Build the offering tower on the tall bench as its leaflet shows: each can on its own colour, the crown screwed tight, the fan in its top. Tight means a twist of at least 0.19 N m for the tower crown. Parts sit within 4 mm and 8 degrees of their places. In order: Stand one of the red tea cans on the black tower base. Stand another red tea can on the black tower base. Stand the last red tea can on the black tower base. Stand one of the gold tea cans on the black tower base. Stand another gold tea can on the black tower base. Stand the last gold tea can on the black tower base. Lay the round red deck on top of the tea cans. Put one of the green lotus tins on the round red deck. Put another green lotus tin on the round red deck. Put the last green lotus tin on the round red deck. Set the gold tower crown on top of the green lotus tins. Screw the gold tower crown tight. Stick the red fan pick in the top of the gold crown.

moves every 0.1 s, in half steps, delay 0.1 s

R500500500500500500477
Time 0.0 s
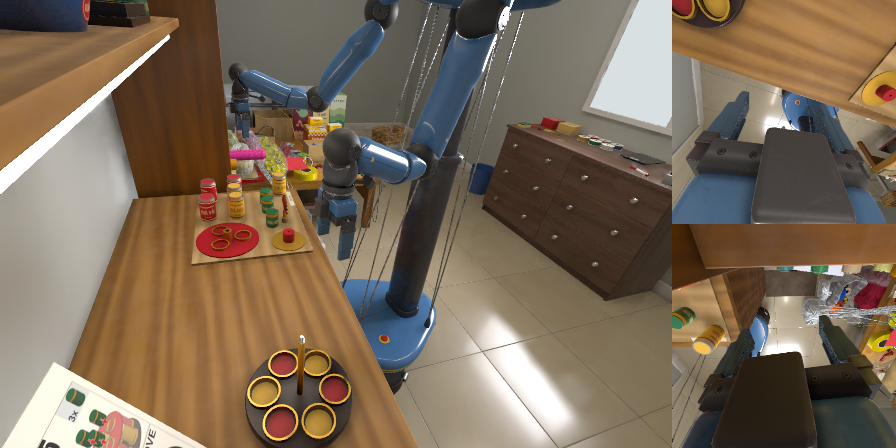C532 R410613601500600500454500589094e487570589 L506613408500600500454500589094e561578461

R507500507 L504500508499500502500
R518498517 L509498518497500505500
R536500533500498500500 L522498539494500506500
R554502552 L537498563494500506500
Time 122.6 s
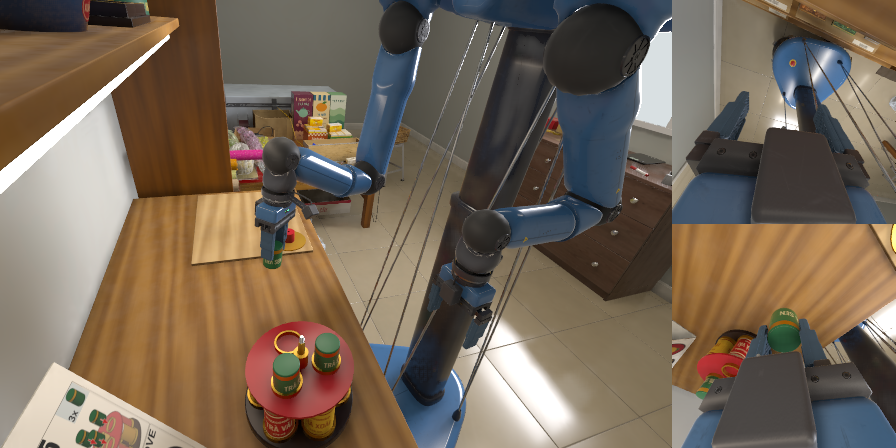C532 R472620404492599493537509593042e528593464 L568631369500600500455500589094e640573405

R527498393501500496500
R528498392502500494500
R529498393502500494500
R530498395502500497500
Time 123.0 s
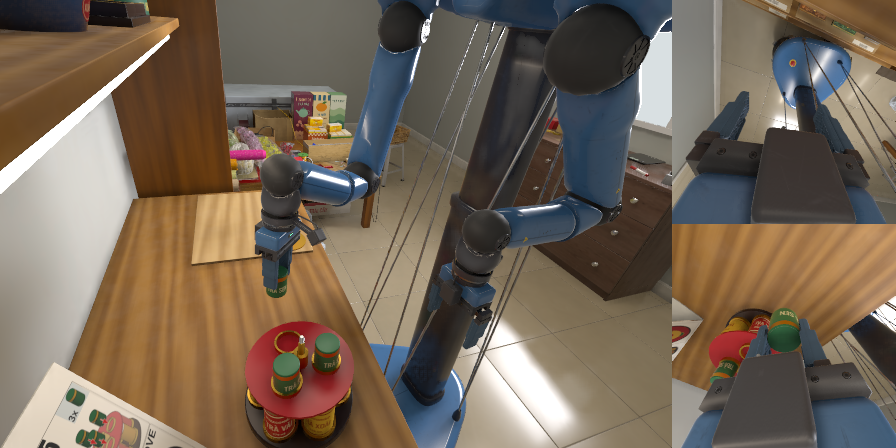C532 R478620381496600495537506593042e522589449 L568631369500600500455500589094e640573405

R530500403502500497500
R529500412502500497500
R525502428504500498500
R518504447504500498500
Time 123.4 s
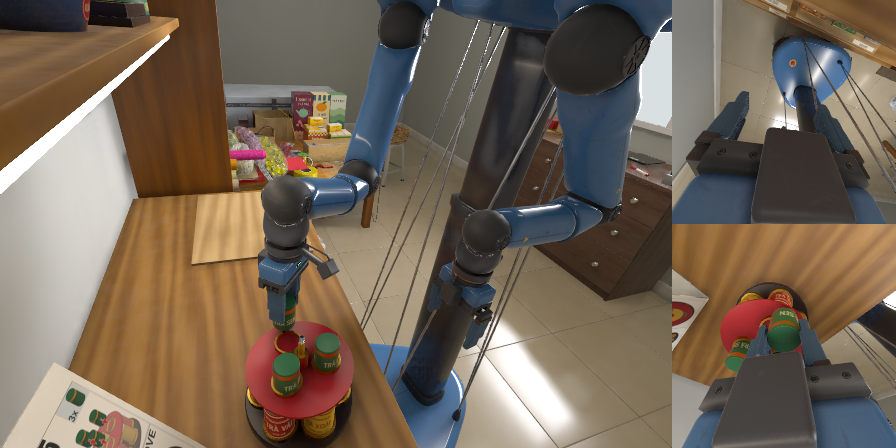C532 R484620361498600498537503593042e519582434 L568631369500600500455500589094e640573405

R511508469502500497500
R506510483501500498500
hold
hold
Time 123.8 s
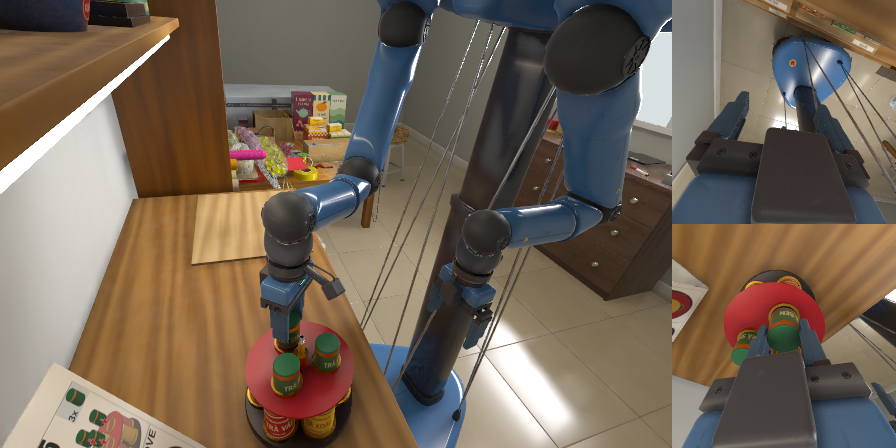C532 R487622354500600500537500593042e518578427 L568631369500600500455500589094e640573405

hold
R500502500
R500506500
R500508500
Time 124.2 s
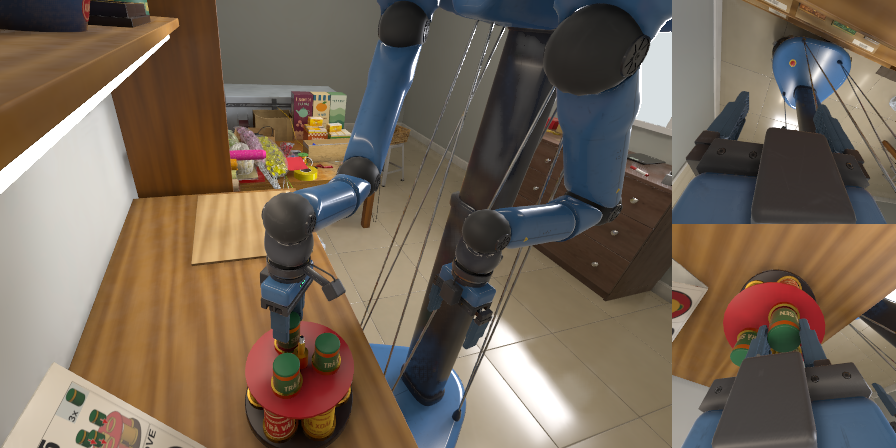C532 R487622354500600500537500593042e518578427 L569631369500600500455500589094e640573405

R500510500
R500510500
R502508501
R502506501501500498514
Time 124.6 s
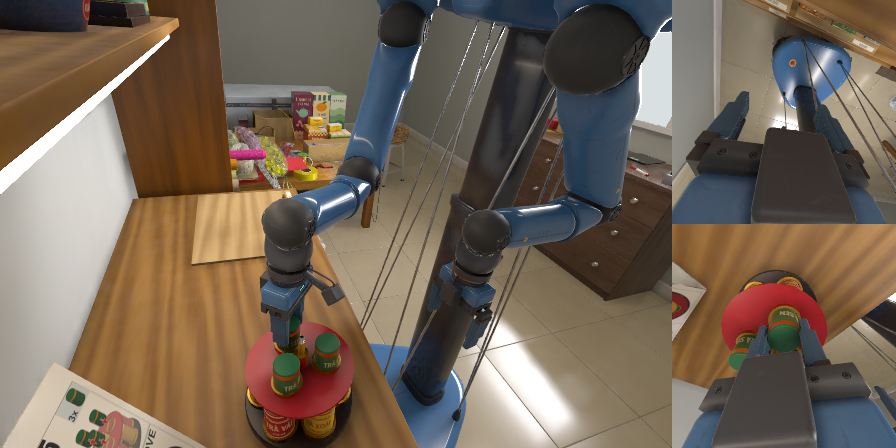C532 R487625354500600500537500593042e518578427 L568631369500600500455500589094e640573405

R500504500500500500510
hold
R500500500500500500500
hold
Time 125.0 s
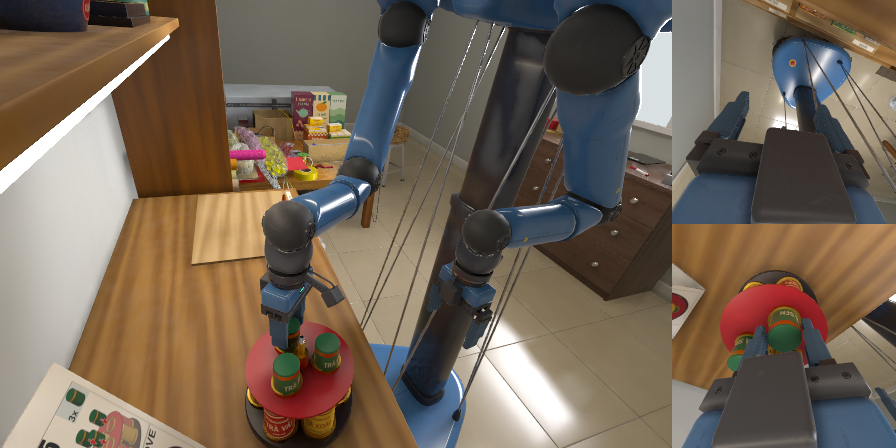C532 R487625354500600500537500593056e518578427 L568631369500600500455500589094e640573405

hold
hold
hold
R500484500
R501470503500498500504
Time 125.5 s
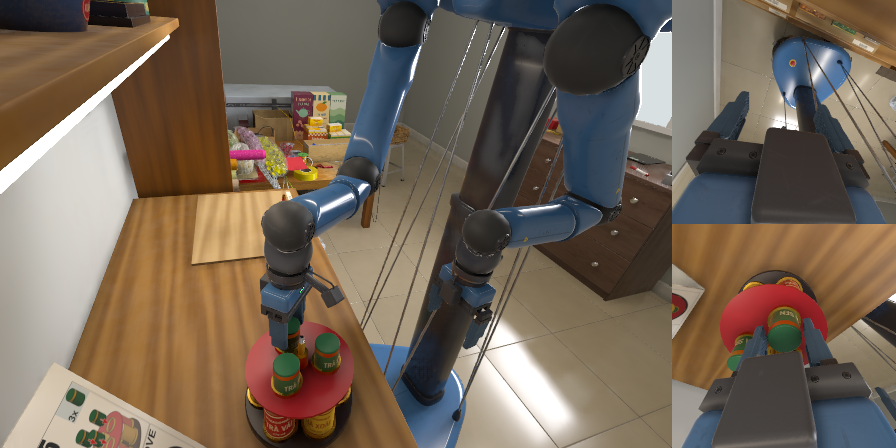C532 R487625354500600500537500593052e518578427 L568631369500600500455500589094e640573405

R498460513497492501500
R494460527495486504500
R487472556494478506500
R482488582492472505500
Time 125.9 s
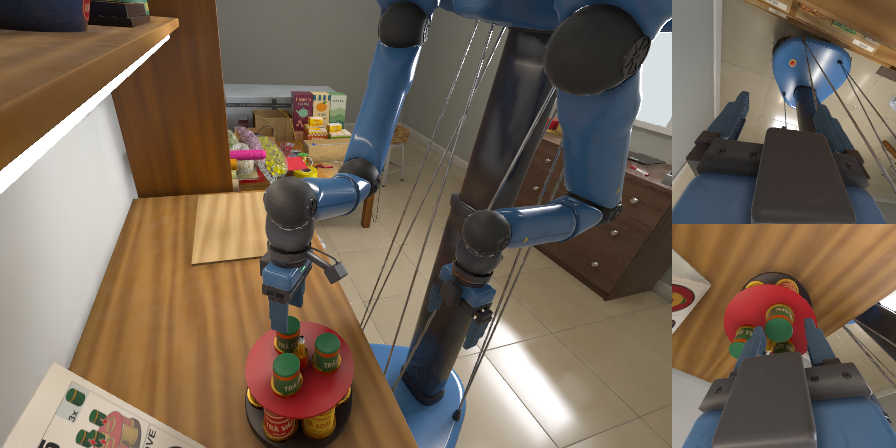C532 R486617359498600497530503595056e518579429 L568631369500600500455500589094e640573405

R480498599491472506500
R483500606495472508500
R484502609496470509500
R485504607496470509500
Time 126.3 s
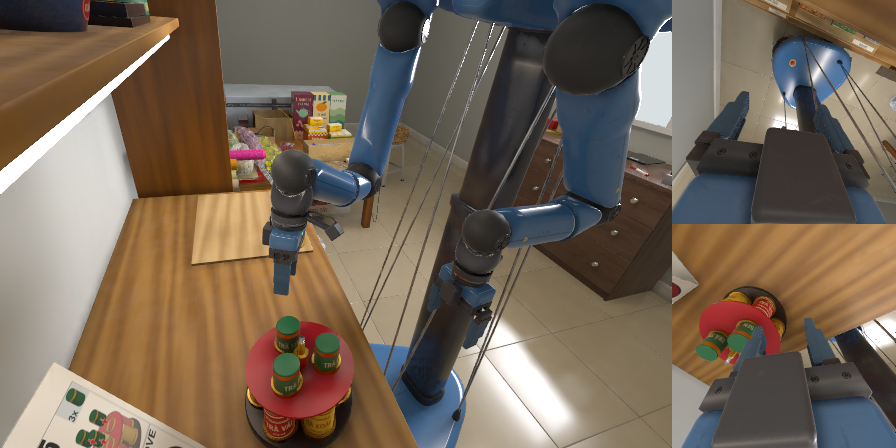C532 R482616380494599490508510599056e523588446 L568631369500600500455500589094e640573405

R487504608499472509500
R488506609503472509500
R490508610505470510500
R489508612506470509500
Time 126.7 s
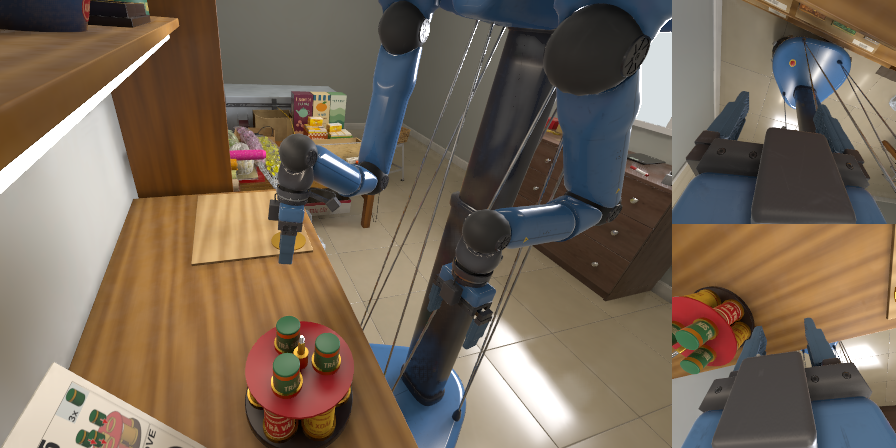C532 R479617404490599488485511598056e531593464 L568631369500600500455500589094e640573405

R489510612507472507500
R489512612507472507500
R490514610510472507500
R488516609514472504500
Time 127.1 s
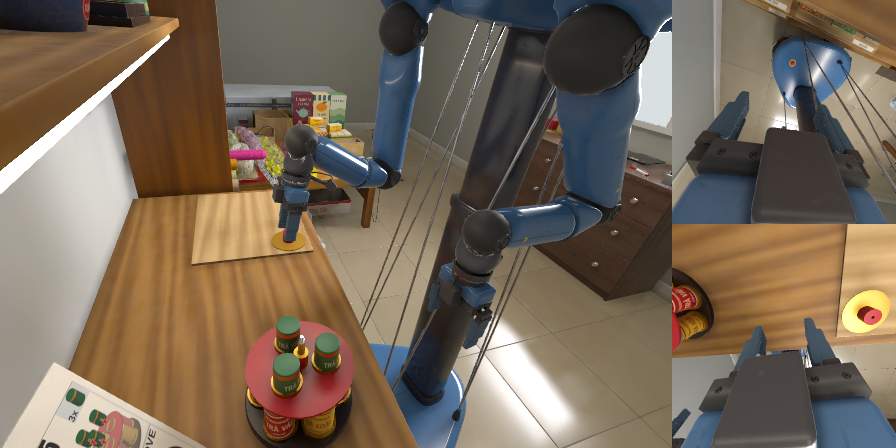C532 R477619429487599489463505593056e542594477 L568631369500600500455500589094e640573405

R487520611513472502500
R487524611514472500500
R488530609514472497500
R490536606512470496500
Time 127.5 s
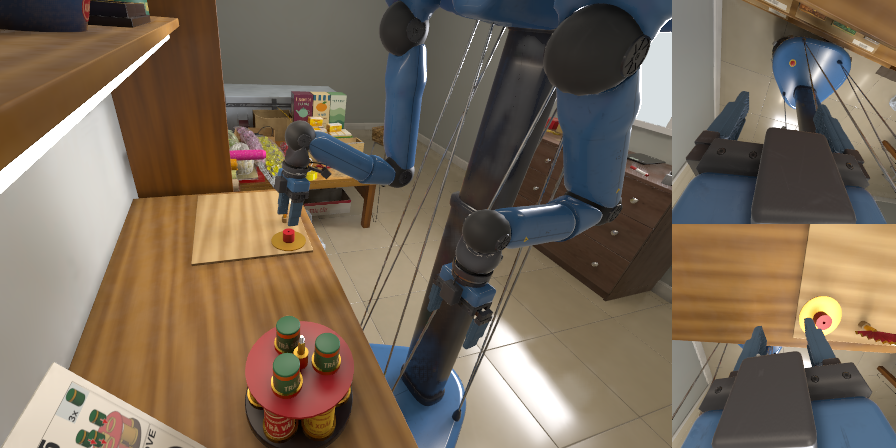C532 R474623453488599495444497583056e552593479 L569631369500600500455500589094e640573405

R490546596510470495500
R492554581510472492500
R494556556507472490500
R497552534505472489500
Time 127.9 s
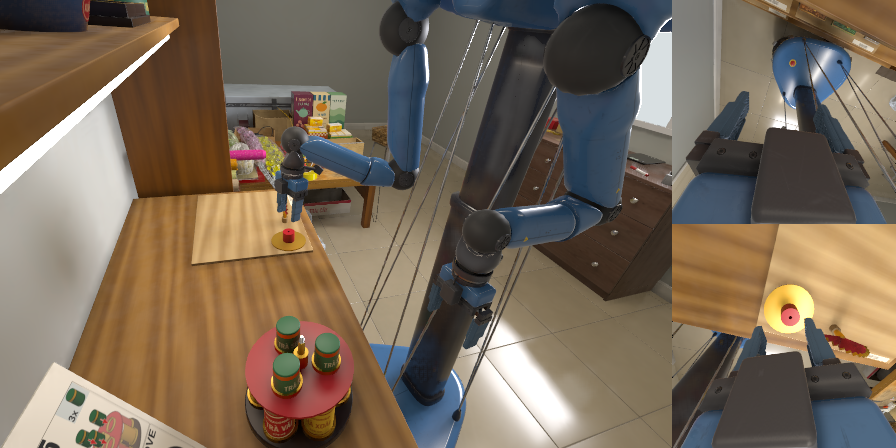C532 R473633472494600499427496568056e555593475 L569631369500600500455500589094e640573405

R499538516504478491500
R500524507502484494500
R501512503
hold
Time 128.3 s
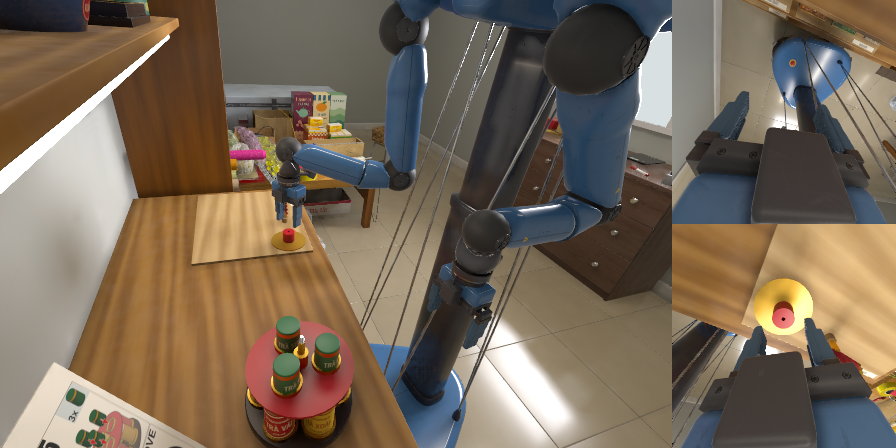C532 R473641475500600500417500556056e552593474 L568631369500600500455500589094e640573405

hold
R501512498
R501526498
R500540500
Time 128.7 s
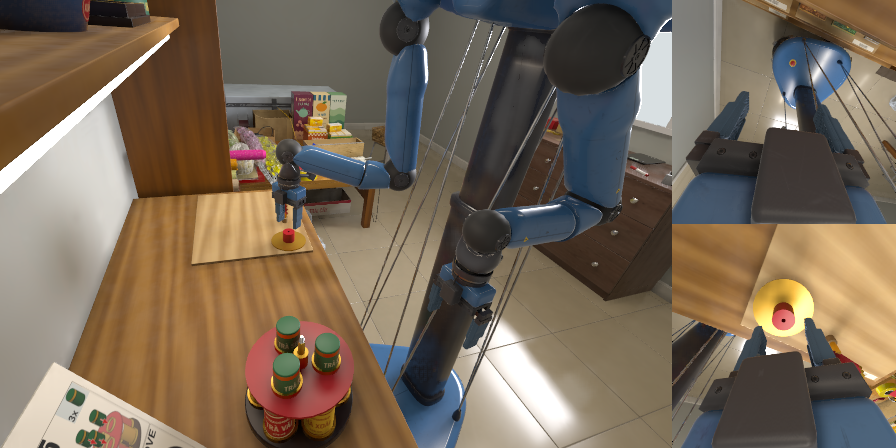C532 R473643475500600500417500556056e552593474 L569631369500600500455500589094e640573405

R500550500
R500548500
R500540500
R500526500
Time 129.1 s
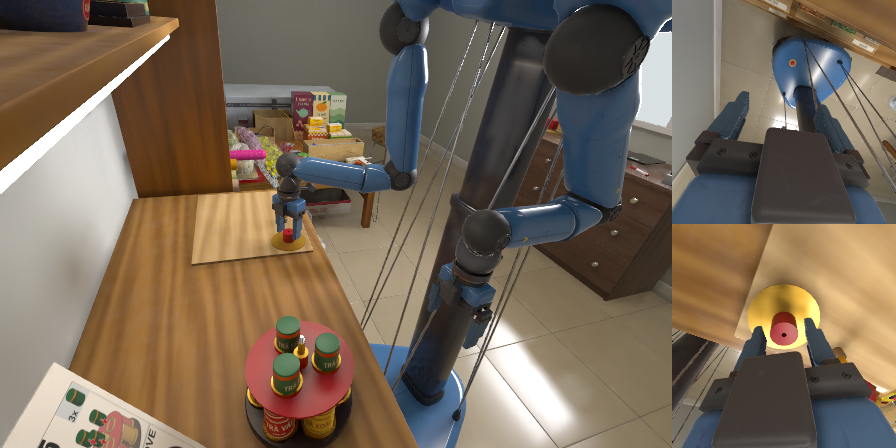C532 R473653475500600500417500556056e553593475 L568631369500600500455500589094e640573405

R500514500
hold
hold
R500500500500500500460
R500500500500500500460
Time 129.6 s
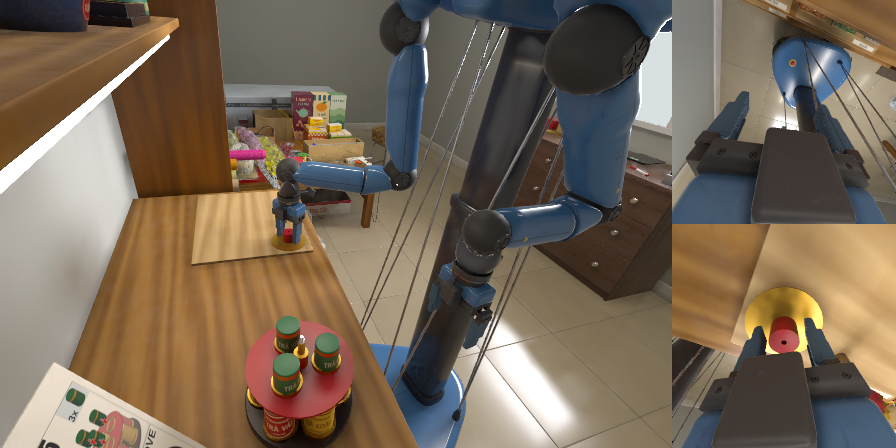C532 R473656475500600500417500556056e553593474 L568631369500600500455500589094e640573405

R500500500500500500460
R500500500500500500460
R500500500500500500462
hold
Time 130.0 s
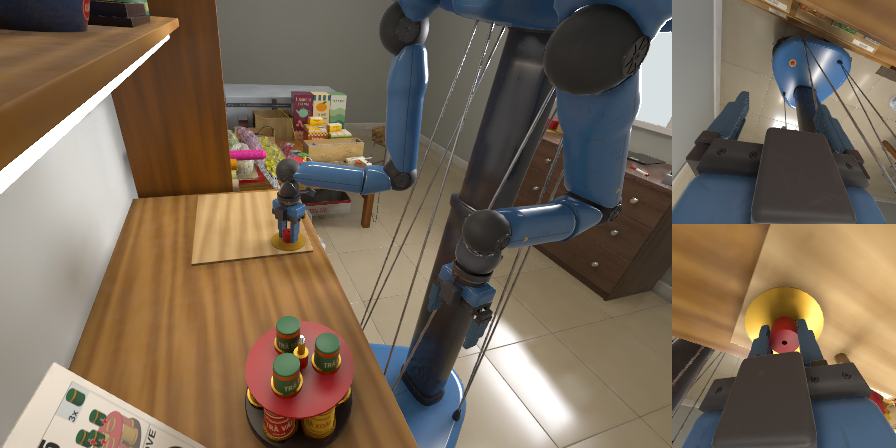C532 R473656475500600500417500556037e553593474 L568631369500600500455500589094e640573405

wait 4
R500486500502496501500
R499468497501492503500
R497442491500482507500
R494420480500470512500
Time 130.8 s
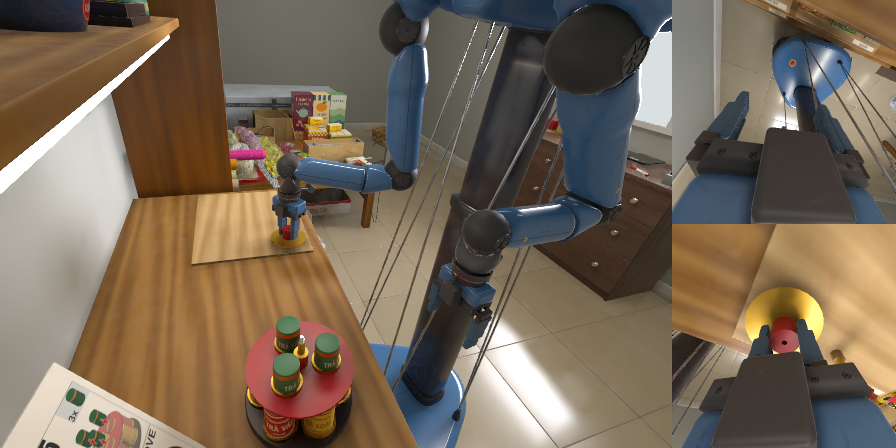C532 R473651474498600500415498552037e553593475 L568631369500600500455500589094e640573405

R492410461501464513500
R491412441500464512500
R490420424498466511500
R493432412498464511500
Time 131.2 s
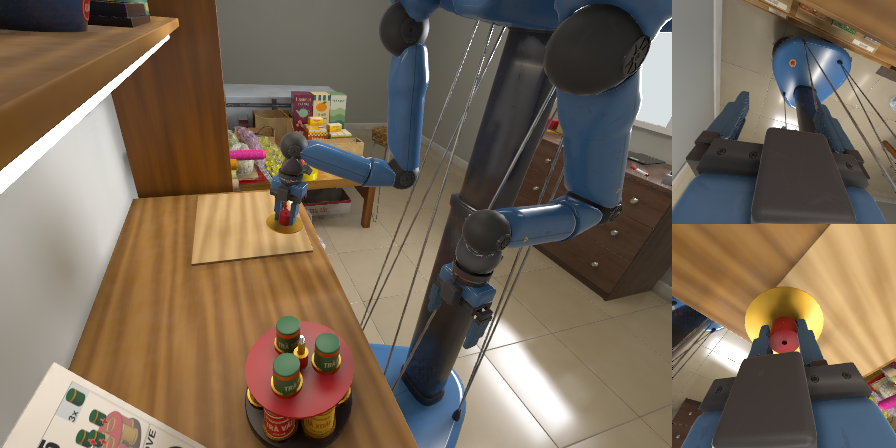C532 R471632464489599499405489528037e555593477 L569631369500600500455500589094e640573405

R497442402496464509500
R502452398495464508500
R505460393494464506500
R509466391495464504500
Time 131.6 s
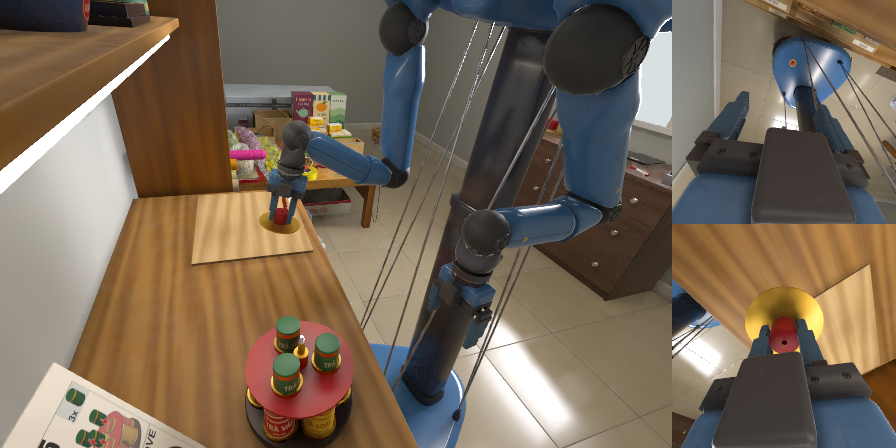C532 R471620443482598493402483502037e549593479 L568631369500600500455500589094e640573405

R511470388495464504500
R511474388496464502500
R513478389499464502500
R514482387499464502500
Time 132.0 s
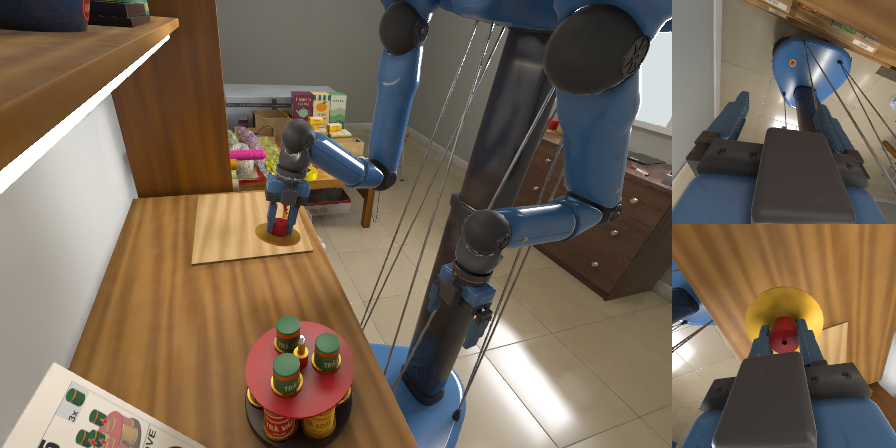C532 R473614419483598486405480476037e538594474 L568631369500600500455500589094e640573405

R514486387500464500500
R516488388503464499500
R516490388503466499500
R518492388504466498500
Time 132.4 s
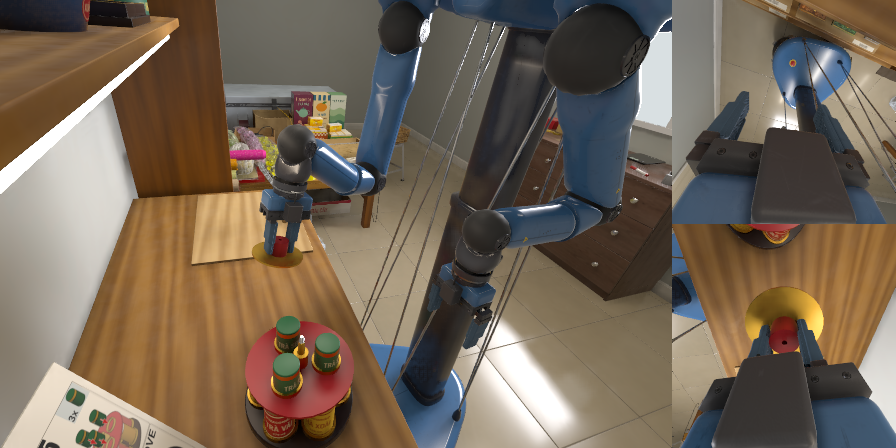C532 R477611395486598484415480451037e528593462 L568631369500600500455500589094e640573405

R520492389506464499500
R523494391508464498500
R528496392508464498500
R533496395508464498500
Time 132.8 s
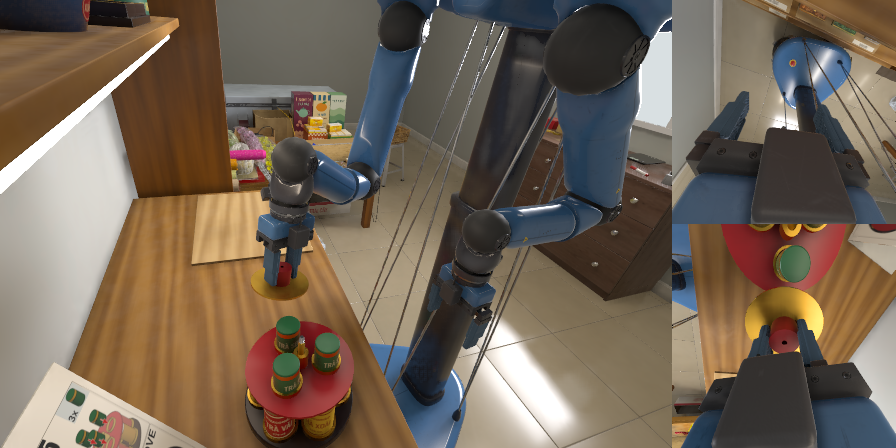C532 R481610371492599487431485429037e521587444 L568631369500600500455500589094e640573405

R537498403509464497500
R538500413510466495500
R536504430509466497500
R531508449511466498500
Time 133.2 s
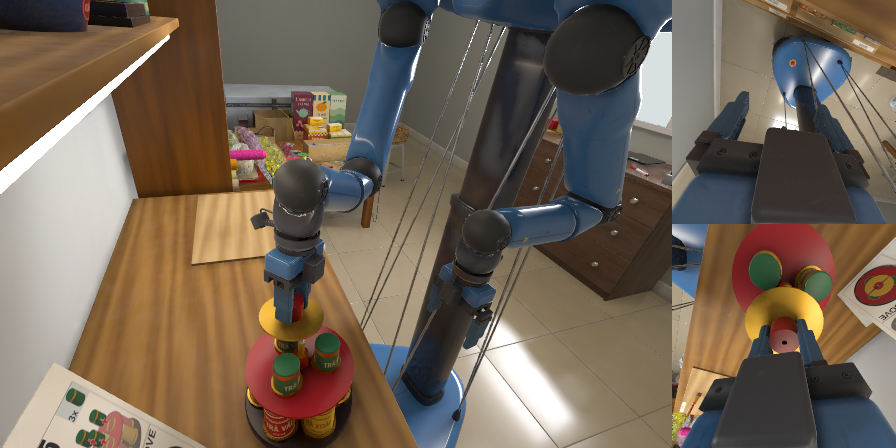C532 R489610351497600493453493412037e519578427 L569631369500600500455500589094e640573405

R521512471509472497500
R510512488507480497500
R504508498504488498500
hold
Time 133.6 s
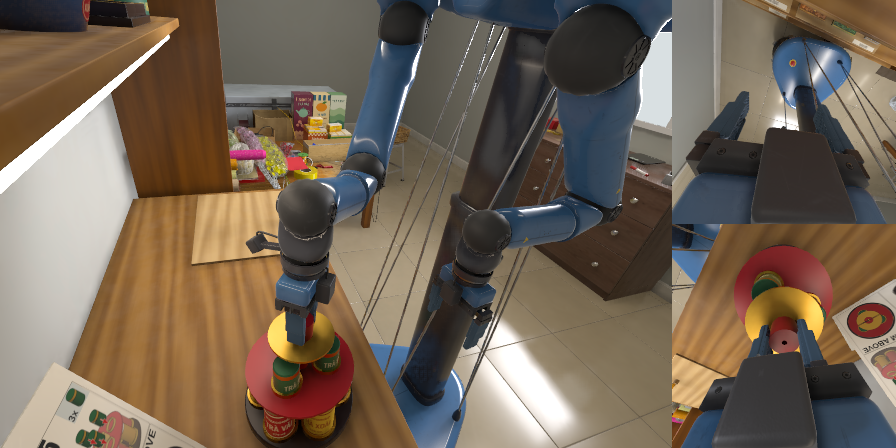C532 R493612345500600500470500405037e519572419 L569631369500600500455500589094e640573405

R500498500
hold
hold
R500502500
R500506500
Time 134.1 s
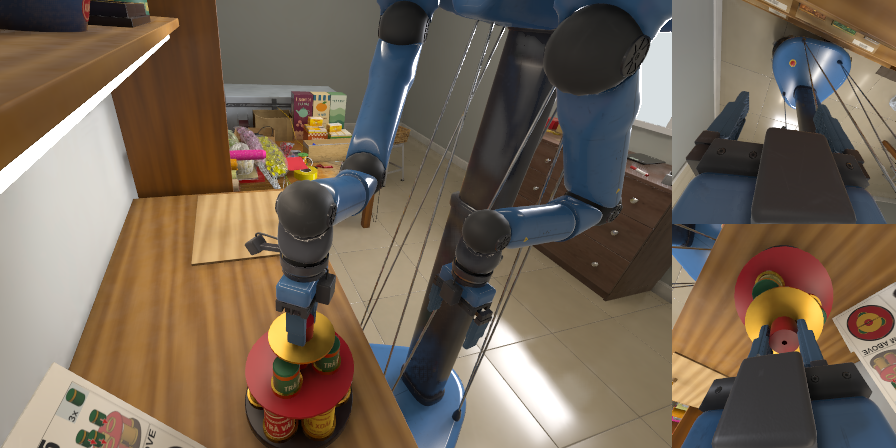C532 R493612345500600500471500404037e519572418 L568631369500600500455500589094e640573405

R500508500
R500510500
R500510500
R500510500
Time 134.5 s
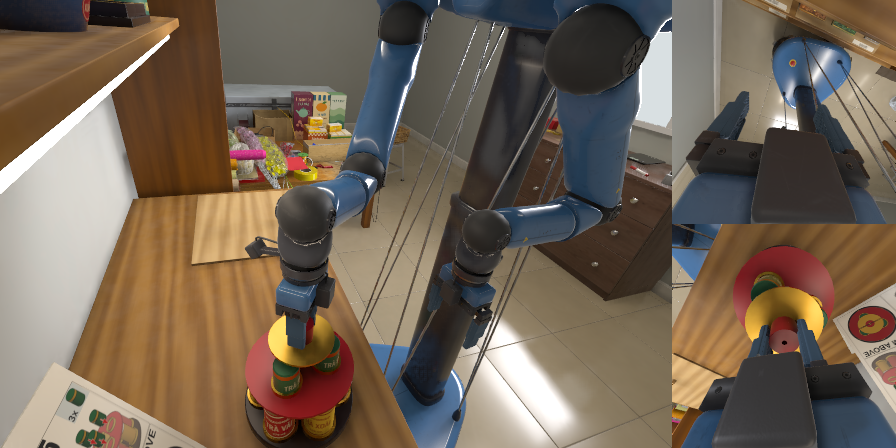C532 R493615345500600500471500404037e519572419 L568631369500600500455500589094e640573405

R500506500
R500506500
hold
hold
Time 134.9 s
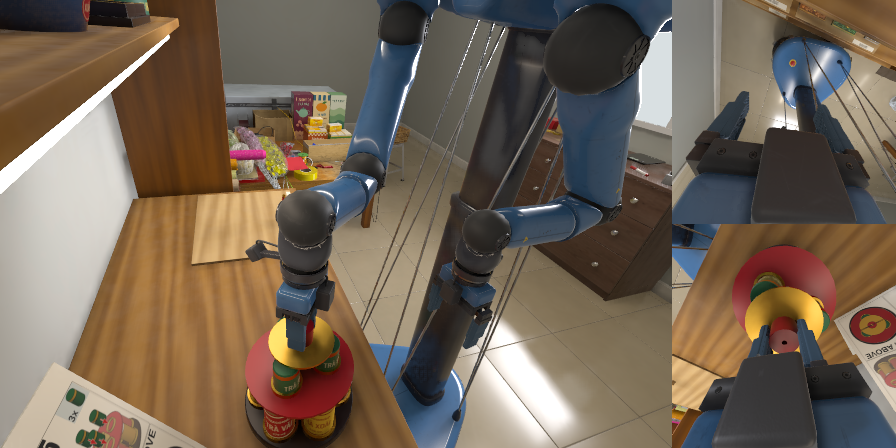C532 R493616345500600500471500404037e519572419 L569631369500600500455500589094e640573405

R498502499500546500500
R498502499500592500500
R498502499499606502500
R498502499500608500500
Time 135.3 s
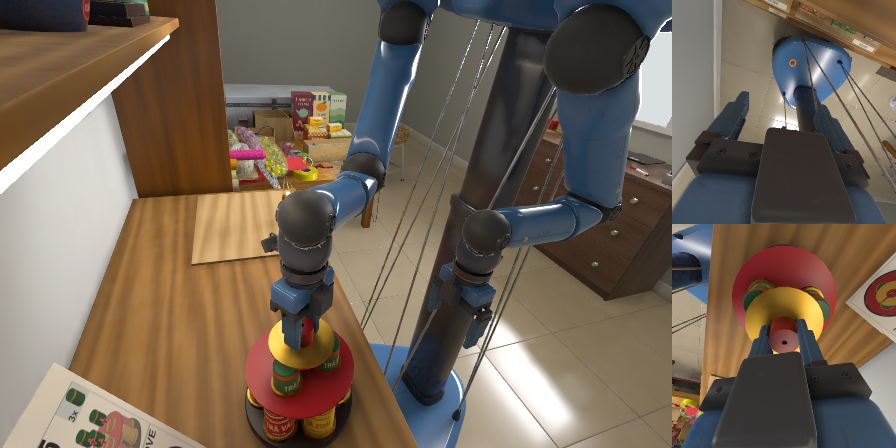C532 R493616345500600500433500426037e519572419 L569631369500600500455500589094e640573405

R498502499500610500500
R498502499500608500500
R498502499500608500500
R498502499500610500500
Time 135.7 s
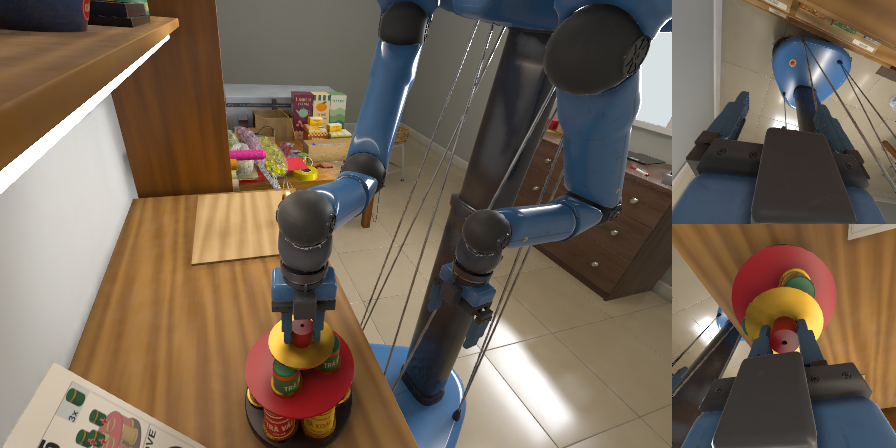C532 R493616345500600500400500498037e519572419 L569631369500600500455500589094e640573405

R498502499500610500500
R498502499500608500500
R498502499500608500500
R498502499500610500500
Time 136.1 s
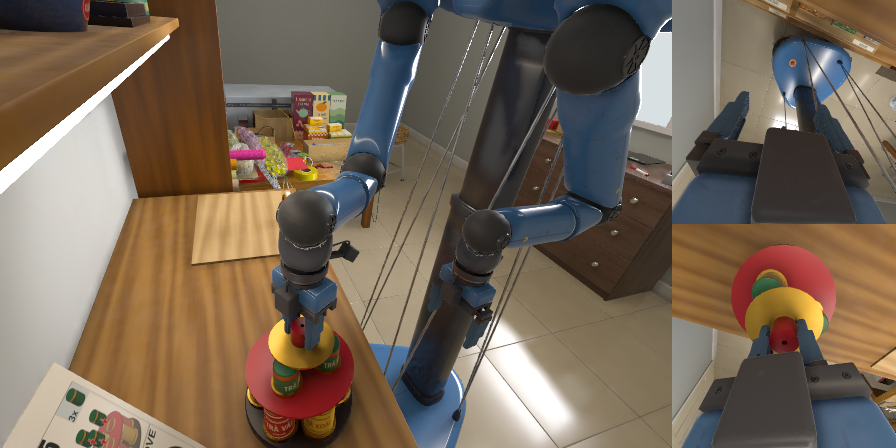C532 R494616345500600500431500572037e519573419 L569631369500600500455500589094e640573405

R498502499500610500500
R498502499500608500500
R498502499500608500500
R498502499500610500500
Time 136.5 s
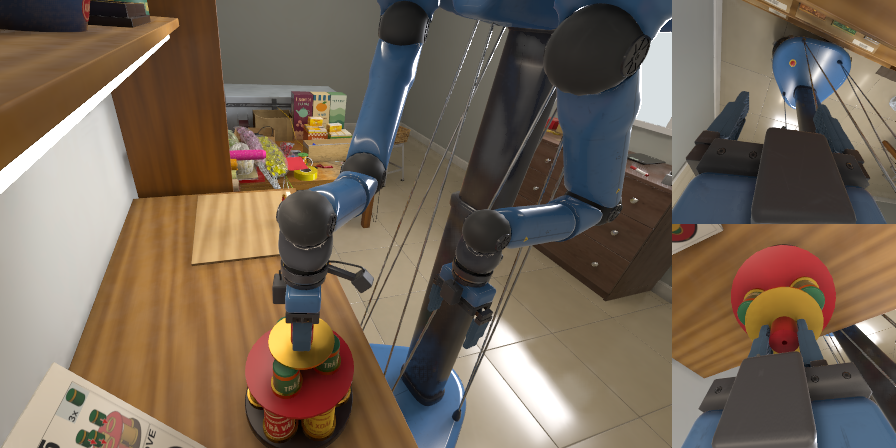C532 R494616345500600500506500600037e519572419 L569631369500600500455500589094e640573405

R498502499501610498500
R498502499501610498500
R498502499500608500500
R500502500500608500500
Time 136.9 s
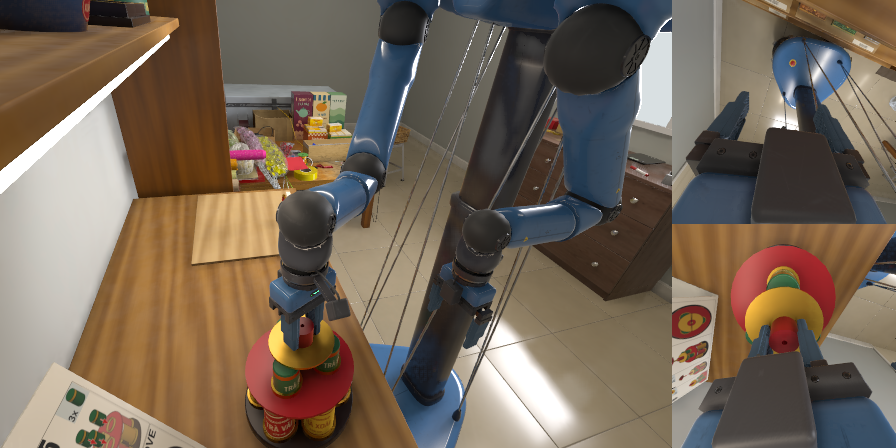C532 R494616345500600500577500563037e519572419 L569631369500600500455500589094e640573405

R500502500500608500500
R500504500500602500515
R500504500500562500510
R500504500500522500500
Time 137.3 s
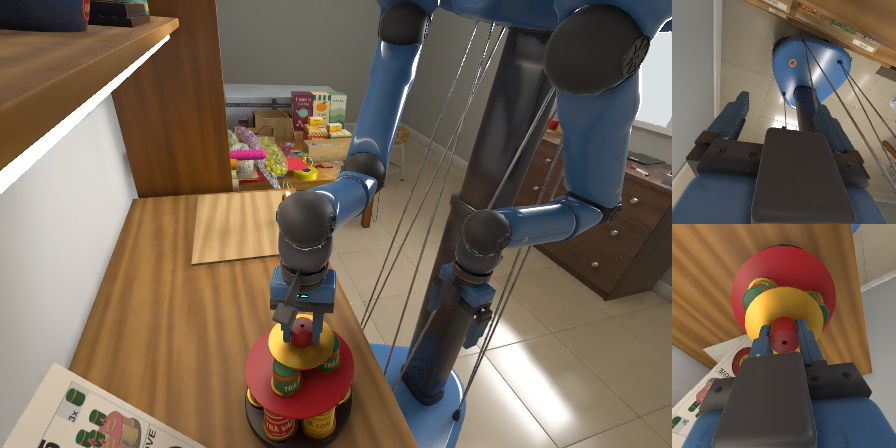C532 R493616345500600500600500493037e519572419 L569631369500600500455500589094e640573405

hold
R500500500500492500500
R500498500500452500500
R500498500500412500500
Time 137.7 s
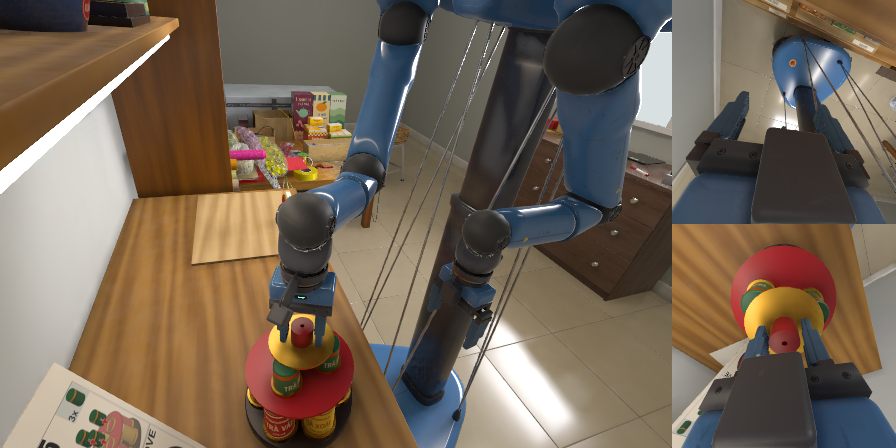C532 R493617345500600500600500496047e519573419 L568631369500600500455500589094e640573405

R500500500500394500500
R500500500500392500500
R500500500500390500500
R500498500501390498500
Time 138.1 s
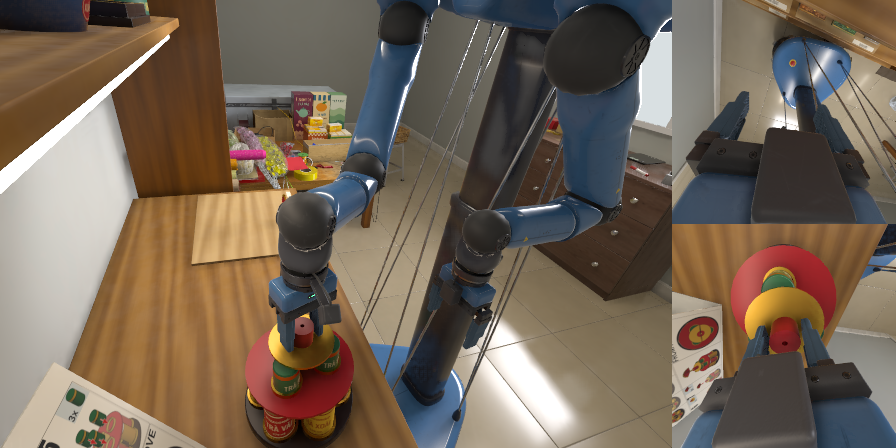C532 R493617345500600500573500568047e519572419 L569631369500600500455500589094e640573405

R499498502501390498500
R499500502500392500500
R500500500500392500500
R500500500500390500500
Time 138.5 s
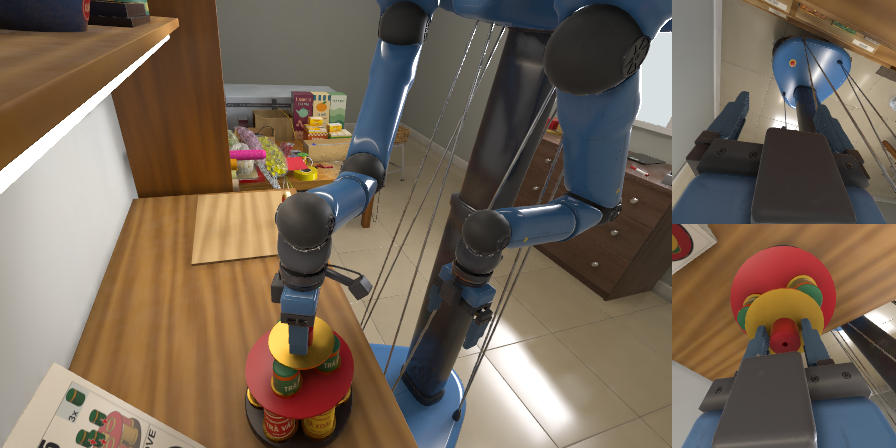C532 R493617345500600501498499600047e519572419 L568631369500600500455500589094e640573405

R500500500500390500500
R500500500500390500500
R500498500500392500500
R500498500500392500500
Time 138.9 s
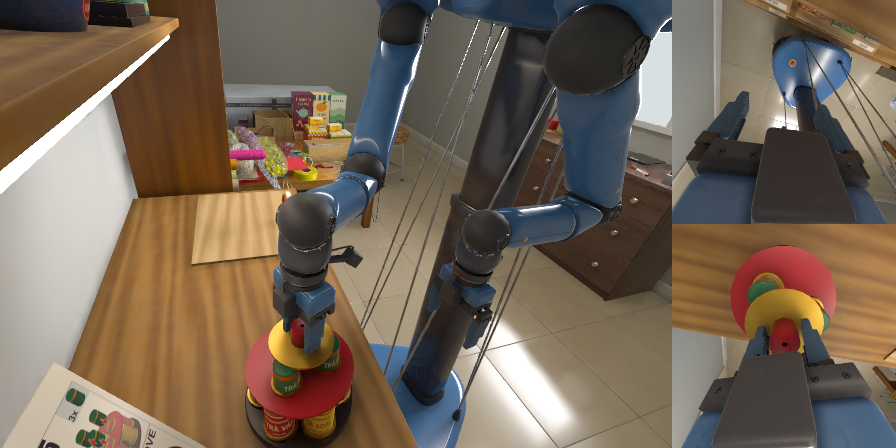C532 R493617345500600500425500566047e519572419 L568631369500600500455500589094e640573405

R502500501500392500500
R502500501500390500500
R500500500500390500500
R500500500500390500500
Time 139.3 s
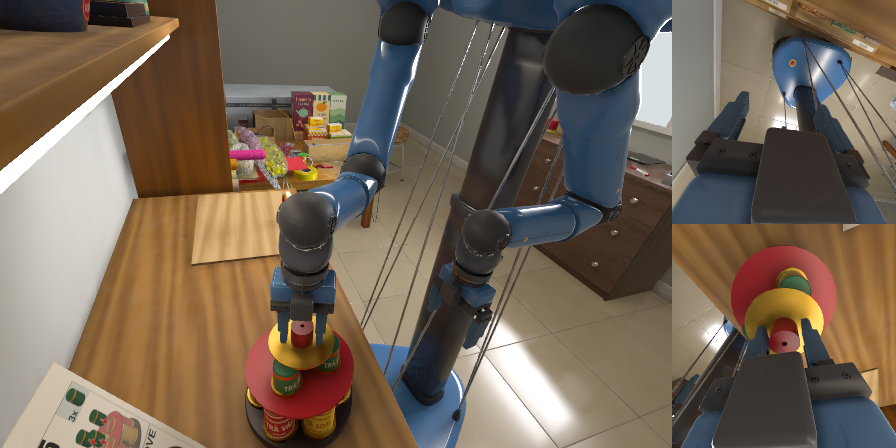C532 R493616345500600500401500489047e520573419 L568631369500600500455500589094e640573405

R500500500500392500500
R500500500500392500500
R500500500500390500500
R500500500500390500500
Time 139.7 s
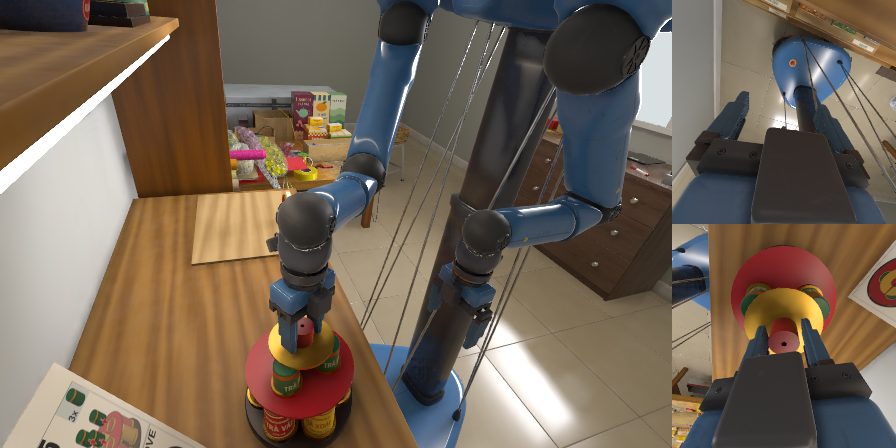C532 R493617345500600500441500419047e519573419 L568631369500600500455500589094e640573405

R500500500500390500500
R500498500500392500500
R500498500500392500500
R500500500500390500500
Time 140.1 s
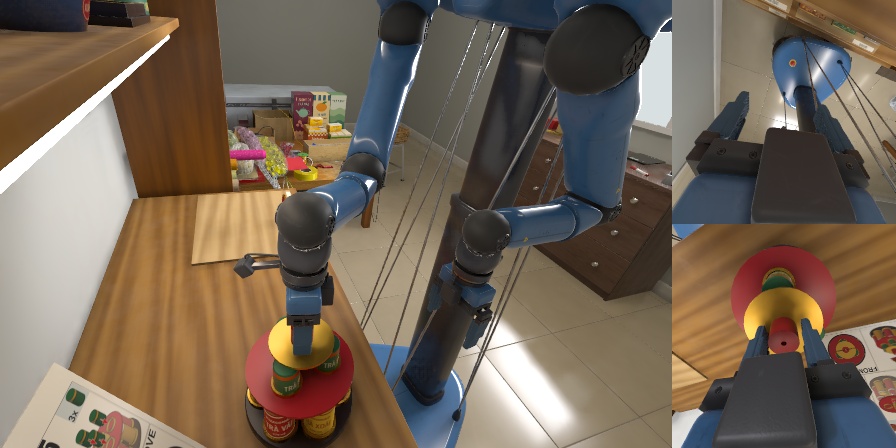C532 R493616345500600500520500402047e519572419 L568631369500600500455500589094e640573405

R500500500500390500500
R500498500500398500500
R500498500498438499500
R500500500498478499500
